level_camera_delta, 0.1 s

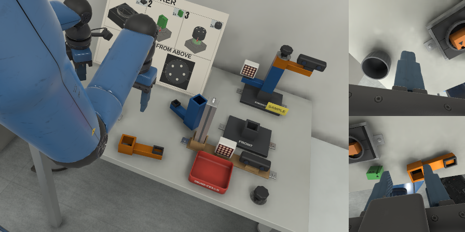R -13 598 617, 0 100 0, 94 0 -34, 52. L -185 646 752, -1 100 3, 43 4 -90, 0. Base. Camera 1529, 12 71 69, 99 -17 0

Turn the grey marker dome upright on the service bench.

R500500500 L485501500514535508540 B500500500
